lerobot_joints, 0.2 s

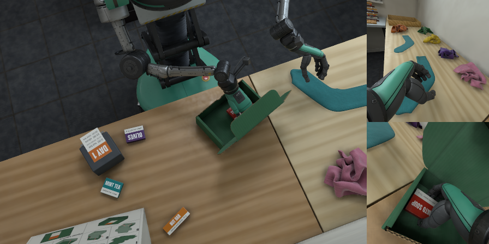R joints 53 4 -62 83 18 -74 43, 529 118 823, 0 2 -100, 94 35 1, 68, tips 15 3 125, 21 86 126, 4 86 125, -12 86 121, -28 83 109. L joints 18 51 -11 121 5 -87 123, 548 381 950, 70 -10 -71, -13 -99 1, 36, tips 15 -21 124, 21 -72 125, 4 -72 125, -12 -73 121, -27 -75 109. Torso joints 243. Base. Camera 992 -212 2180, -34 7 -94, 33 94 -5
{"right_j1.pos": 53.3, "right_j2.pos": 3.8, "right_j3.pos": -61.7, "right_j4.pos": 83.3, "right_j5.pos": 17.7, "right_j6.pos": -74.0, "right_j7.pos": 43.1, "right_grip.pos": 71, "right_thumb_x.pos": 15.2, "right_thumb_y.pos": 3.5, "right_thumb_z.pos": 124.7, "right_index_x.pos": 20.9, "right_index_y.pos": 86.4, "right_index_z.pos": 125.7, "right_middle_x.pos": 3.8, "right_middle_y.pos": 86.2, "right_middle_z.pos": 125.4, "right_ring_x.pos": -12.2, "right_ring_y.pos": 85.5, "right_ring_z.pos": 121.3, "right_little_x.pos": -27.6, "right_little_y.pos": 82.7, "right_little_z.pos": 109.4, "left_j1.pos": 17.7, "left_j2.pos": 51.0, "left_j3.pos": -11.1, "left_j4.pos": 120.8, "left_j5.pos": 5.5, "left_j6.pos": -87.0, "left_j7.pos": 122.6, "left_grip.pos": 38, "left_thumb_x.pos": 15.4, "left_thumb_y.pos": -21.0, "left_thumb_z.pos": 124.0, "left_index_x.pos": 21.1, "left_index_y.pos": -72.5, "left_index_z.pos": 125.4, "left_middle_x.pos": 3.8, "left_middle_y.pos": -72.4, "left_middle_z.pos": 125.0, "left_ring_x.pos": -12.1, "left_ring_y.pos": -72.8, "left_ring_z.pos": 121.2, "left_little_x.pos": -27.4, "left_little_y.pos": -74.7, "left_little_z.pos": 109.5, "t1.pos": 242.7, "forward.pos": 0.0, "left.pos": 0.0, "turn_left.pos": 0.0}

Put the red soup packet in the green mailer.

{"right_j1.pos": 54.2, "right_j2.pos": 3.6, "right_j3.pos": -60.9, "right_j4.pos": 84.6, "right_j5.pos": 18.4, "right_j6.pos": -76.0, "right_j7.pos": 42.8, "right_grip.pos": 74, "right_thumb_x.pos": 15.2, "right_thumb_y.pos": 2.0, "right_thumb_z.pos": 124.7, "right_index_x.pos": 20.9, "right_index_y.pos": 89.4, "right_index_z.pos": 125.7, "right_middle_x.pos": 3.8, "right_middle_y.pos": 89.2, "right_middle_z.pos": 125.5, "right_ring_x.pos": -12.2, "right_ring_y.pos": 88.5, "right_ring_z.pos": 121.3, "right_little_x.pos": -27.6, "right_little_y.pos": 85.8, "right_little_z.pos": 109.4, "left_j1.pos": 17.6, "left_j2.pos": 51.0, "left_j3.pos": -11.1, "left_j4.pos": 120.8, "left_j5.pos": 5.5, "left_j6.pos": -87.0, "left_j7.pos": 122.6, "left_grip.pos": 38, "left_thumb_x.pos": 15.5, "left_thumb_y.pos": -21.0, "left_thumb_z.pos": 124.5, "left_index_x.pos": 21.1, "left_index_y.pos": -72.9, "left_index_z.pos": 125.4, "left_middle_x.pos": 3.8, "left_middle_y.pos": -72.5, "left_middle_z.pos": 125.0, "left_ring_x.pos": -12.1, "left_ring_y.pos": -73.7, "left_ring_z.pos": 121.2, "left_little_x.pos": -27.7, "left_little_y.pos": -74.8, "left_little_z.pos": 109.5, "t1.pos": 242.7, "forward.pos": -0.1, "left.pos": 0.1, "turn_left.pos": 0.0}
